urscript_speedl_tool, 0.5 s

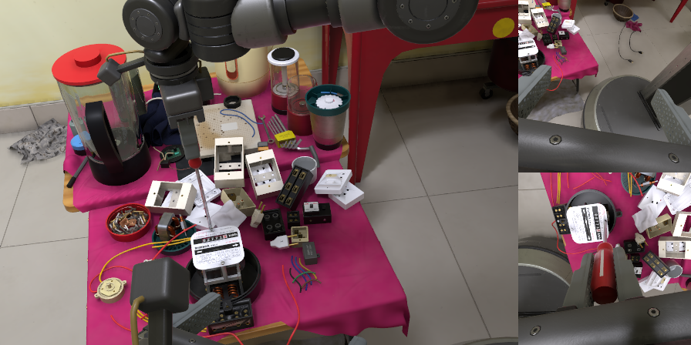R -146 519 663, 0 100 0, -27 0 96, 20. L -19 380 250, 39 49 78, 91 -5 -42, 110. Camera 808, -6 66 75, 100 9 0

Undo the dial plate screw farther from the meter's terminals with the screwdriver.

speedl(in_tool([-0.005, -0.009, 0.000, 0.01, 0.00, -2.11]), a=5) # right
rq_move(255) # right
speedl(in_tool([0.000, 0.000, 0.000, 0.00, 0.00, 0.00]), a=5) # left
rq_move(0) # left
